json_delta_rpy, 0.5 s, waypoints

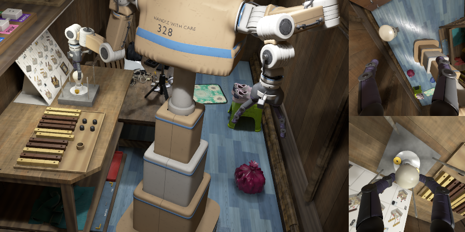R -53 -610 138, 1 0 -100, 65 76 1, 45, tips 0 -31 146, 0 31 146. L 400 393 467, 0 0 -100, 0 -100 0, 126, tips 0 75 146, 0 -74 147. Base. Camera 1339 476 1113, -77 -29 -57, -40 91 7

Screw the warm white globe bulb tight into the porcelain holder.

{"right": {"position": {"x": 0.0, "y": -0.4, "z": -11.3}, "rotation": {"roll": -0.1, "pitch": 0.0, "yaw": 0.0}, "grip": 0.24, "thumb": {"thumb_x": 0.0, "thumb_y": 17.5, "thumb_z": -4.9}, "index": {"index_x": 0.0, "index_y": -25.3, "index_z": -7.6}}, "left": {"position": {"x": -0.1, "y": 0.4, "z": -0.1}}, "base": {"forward": -0.1, "left": 0.0, "turn_left": 0.0}}
